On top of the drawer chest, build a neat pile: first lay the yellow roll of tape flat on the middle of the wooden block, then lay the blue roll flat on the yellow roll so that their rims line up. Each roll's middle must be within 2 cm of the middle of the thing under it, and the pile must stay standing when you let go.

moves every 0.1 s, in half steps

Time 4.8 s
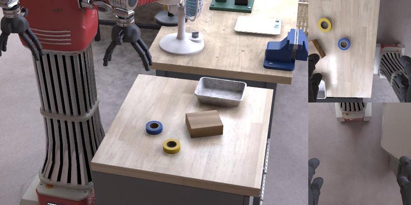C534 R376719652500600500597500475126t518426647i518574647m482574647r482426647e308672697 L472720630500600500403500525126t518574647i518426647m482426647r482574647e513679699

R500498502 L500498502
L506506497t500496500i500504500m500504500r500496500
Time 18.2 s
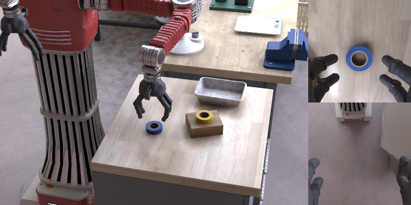C534 R376719652500600500597500475126t518426647i518574647m482574647r482426647e308672697 L493774630499600495403501525071t518544646i518457646m482457646r482544647e524706708

hold
L502518500
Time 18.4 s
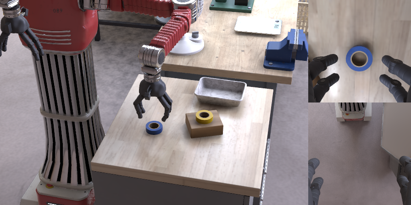C534 R376719652500600500597500475126t518426647i518574647m482574647r482426647e308672697 L493774630499600495403500525071t518544646i518457646m482457646r482544647e524706708

L502538500
L502548502498500502500
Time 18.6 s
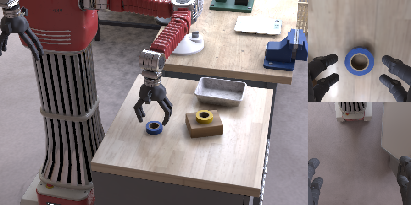C534 R376719652500600500597500475126t518426647i518574647m482574647r482426647e308672697 L493780630499600495403500525071t518544646i518457646m482457646r482544647e524707707

L502544502498500502500t500498500i500502500m500502500r500498500e501502496
L502536502t500494500i500506500m500505500r500495500e499500494
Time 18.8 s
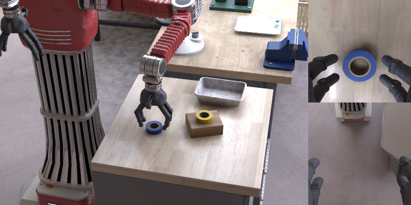C534 R376719652500600500597500475126t518426647i518574647m482574647r482426647e308672697 L493785630499600495403500525069t518543646i518457646m482457646r482543647e524707707

L500524500t500491500i500509500m500509500r500491500e497500492
L500514500t500489500i500511500m500511500r500489500e499500496
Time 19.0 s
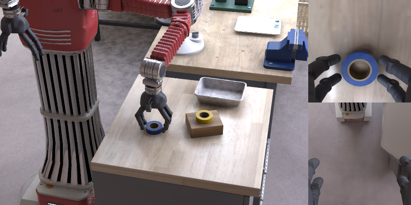C534 R376720652500600500597500475126t518426647i518574647m482574647r482426647e308672697 L493787630499600495403500525058t518537646i518463646m482462646r482538647e524707707

Lt500489500i500511500m500512500r500488500
Lt500497500i500505500m500505500r500495500
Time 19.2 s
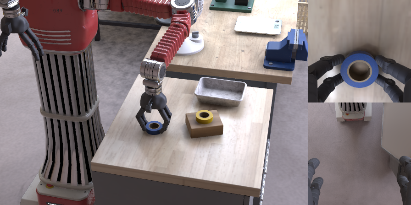C534 R376719652500600500597500475126t518426647i518574647m482574647r482426647e308672697 L493788630498600495403500525046t518531647i518468646m482467647r482532647e523707706

Lt500493499i500511498m500511498r500489498
Lt500487496i500519495m500521494r500480494
L500498502t500483495i500523493m500525492r500475492
hold
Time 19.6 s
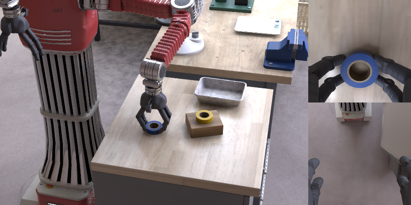C534 R376719652500600500597500475126t518426647i518574647m482574647r482426647e308672697 L493788630498600495403500525043t519530646i518471646m482469646r482531646e524707706

Lt500485496
L502492502
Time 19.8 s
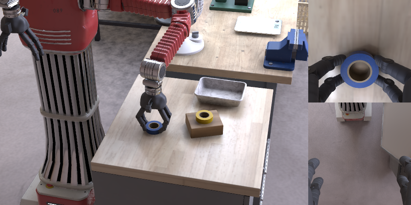C534 R376719652500600500597500475126t518426647i518574647m482574647r482426647e308672697 L493788630498600495403500525042t519529646i518471646m482469646r482531646e524707706

L502474502
L502452500
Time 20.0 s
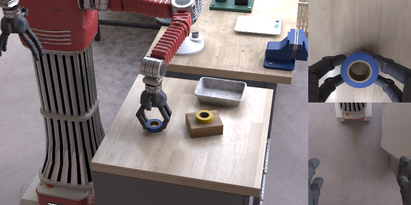C534 R376719652500600500597500475126t518426647i518574647m482574647r482426647e308672697 L493784630498600494403500525042t519529646i518471646m482469646r482531646e524707707

L506426501
L518406500
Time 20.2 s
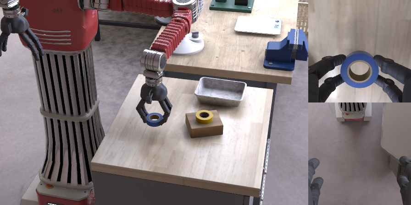C534 R376719652500600500597500475126t518426647i518574647m482574647r482426647e308672697 L494776630498600494403500525042t519529646i518471646m482469646r482531646e524706708

L544410502
L570430502
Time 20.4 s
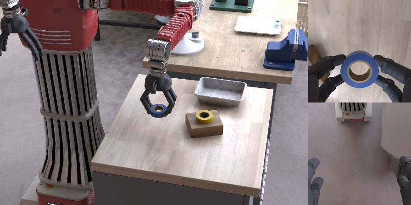C534 R376719652500600500597500475126t518426647i518574647m482574647r482426647e308672697 L500767630498600494403500525042t519529646i518471646m482469646r482531646e525706711

L593456501
L605480500
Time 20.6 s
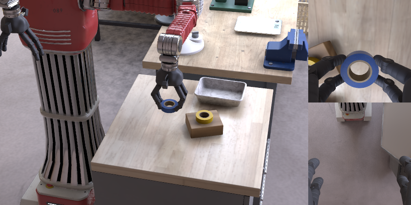C534 R376719652500600500597500475126t518426647i518574647m482574647r482426647e308672697 L507763630498600494403500525042t519529646i518471646m482469646r482531646e526706713

L609494503
L609498501
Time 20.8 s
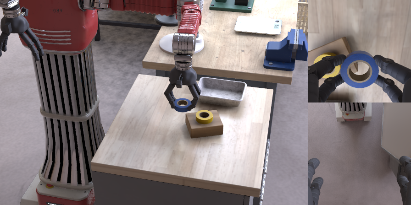C534 R376719652500600500597500475126t518426647i518574647m482574647r482426647e308672697 L522763630498600495403499525042t519529646i518471646m482469646r482531646e527707715

L599502501500500498500
L587508502
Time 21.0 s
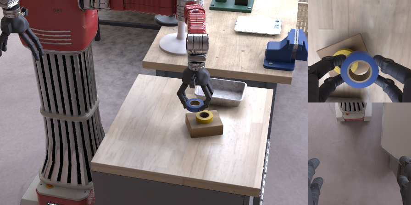C534 R376719652500600500597500475126t518426647i518574647m482574647r482426647e308672697 L533764630498600495403499525042t519529646i518471646m482469646r482531646e527707715

L559514500
L532514500
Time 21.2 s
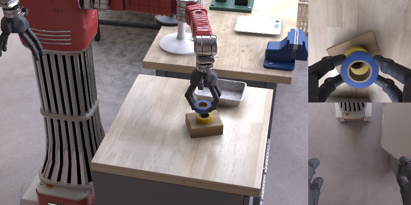C534 R376719652500600500597500475126t518426647i518574647m482574647r482426647e308672697 L537765630498600495403499525042t519529646i518471646m482469646r482531646e527707714

L514508500
hold
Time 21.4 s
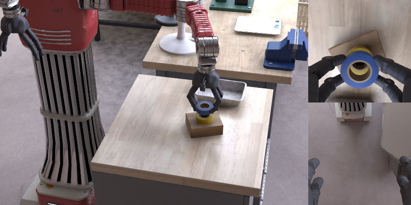C534 R376719652500600500597500475126t518426647i518574647m482574647r482426647e308672697 L539767630498600495403500525042t519529646i518471646m482469646r482531646e527707714

L500498502
hold
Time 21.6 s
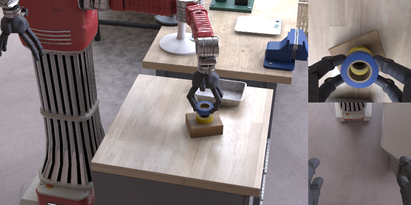C534 R376719652500600500597500475126t518426647i518574647m482574647r482426647e308672697 L539767630499600495403500525042t519529646i518471646m482469646r482531646e527707714

L500498502
L500510502
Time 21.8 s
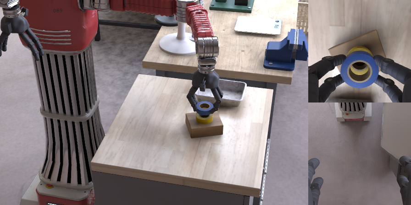C534 R376719652500600500597500475126t518426647i518574647m482574647r482426647e308672697 L539767630499600495403500525042t519529646i518471646m482469646r482531646e527707714

L500520502
L500520502
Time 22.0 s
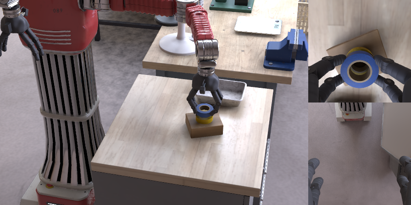C534 R376719652500600500597500475126t518426647i518574647m482574647r482426647e308672697 L539770630499600495403500525042t519529646i518471646m482469646r482531646e527707714

L500516500t499489497i500516496m500518496r500482496
L500508502t500496499i500506499m500506499r500494499
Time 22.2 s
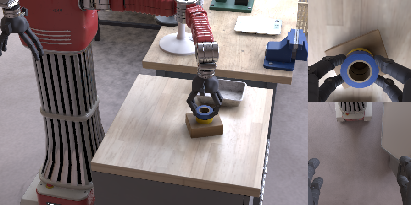C534 R376719652500600500597500475126t518426647i518574647m482574647r482426647e308672697 L539772630499600495403500525042t519529646i518471646m482469646r482531646e527708714

L500500502t500501500i500499500m500499500r500501500
L500496502500500500500
Lt500501500
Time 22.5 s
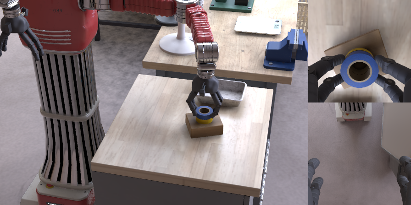C534 R376719652500600500597500475126t518426647i518574647m482574647r482426647e308672697 L539772630499600495403500525046t519531646i518469646m482467646r482533646e527708714

Li500499500m500499500r500501500
L500498500t500503500i500497500m500498500r500503500
Lt500508500i500493500m500493500r500507500
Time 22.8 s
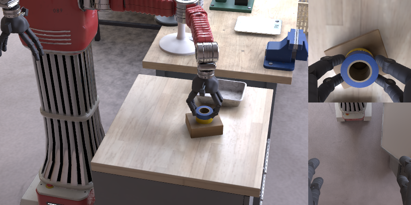C534 R376719652500600500597500475126t518426647i518574647m482574647r482426647e308672697 L539772630499600495403500525048t519532646i518468646m482467646r482534646e527708714

Lt500508500i500493500m500493500r500507500
Lt500505500m500496500r500504500
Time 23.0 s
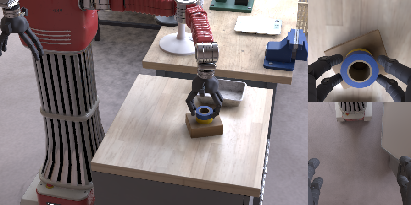C534 R376719652500600500597500475126t518426647i518574647m482574647r482426647e308672697 L539772630499600495403500525058t519538646i518464646m482462646r482538646e527708713

hold
hold
hold
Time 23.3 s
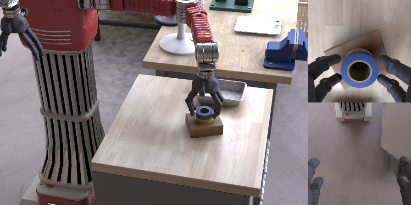C534 R376719652500600500597500475126t518426647i518574647m482574647r482426647e308672697 L539772630499600495403500525062t519539646i518461646m482461646r482539646e527708713

hold
L500480502t499504500i500496500m500496500r500503500
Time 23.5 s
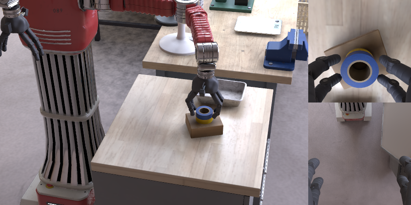C534 R376719652500600500597500475126t518426647i518574647m482574647r482426647e308672697 L539772630499600495403500525062t519539646i518461646m482461646r482539646e527708713

L500460502t499507500i500493500m500493500r500507500
L497438506t500510500i500490500m500490500r500510500
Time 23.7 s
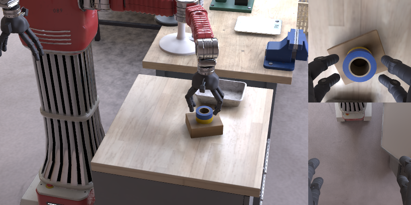C534 R376719652500600500597500475126t518426647i518574647m482574647r482426647e308672697 L539766630499600495403500525071t518544646i518457646m482457646r482543646e527707714

L492422511t500511500i500489500m500489500r500511500
L483418524
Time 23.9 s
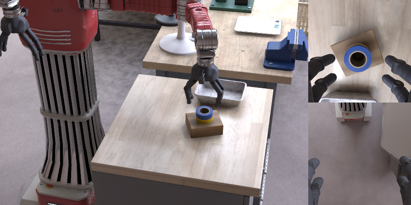C534 R376719652500600500597500475126t518426647i518574647m482574647r482426647e308672697 L538758631499600495403500525084t518551646i518450646m482450646r482550646e527707715

L473424537r500505500
L468440542
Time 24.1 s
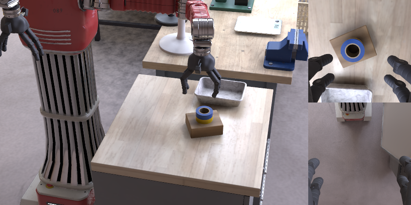C534 R376719652500600500597500475126t518426647i518574647m482574647r482426647e308672697 L534750635499600494403500525089t518553646i518448646m482448646r482552646e528707718

L468452542
L476468531
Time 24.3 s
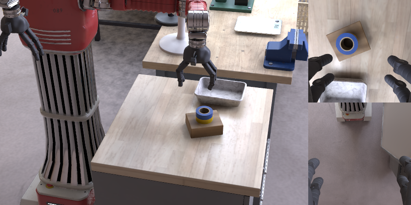C534 R376719652500600500597500475126t518426647i518574647m482574647r482426647e308672697 L531746640499600494403501525089t518553646i518448646m482448646r482553646e529708721

L483480522
L490490511
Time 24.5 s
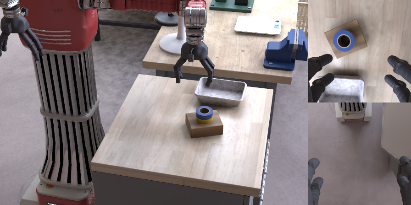C534 R376719652500600500597500475126t518426647i518574647m482574647r482426647e308672697 L530744641499600495403500525089t518553646i518448646m482448646r482553646e530708723

L497496504
hold
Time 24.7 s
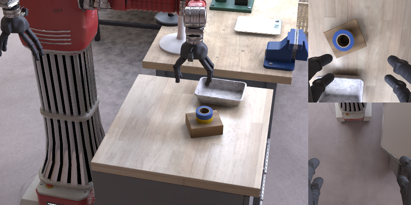C534 R376719652500600500597500475126t518426647i518574647m482574647r482426647e308672697 L530744641499600495403500525089t518553646i518448646m482448646r482553646e530708723

hold
hold
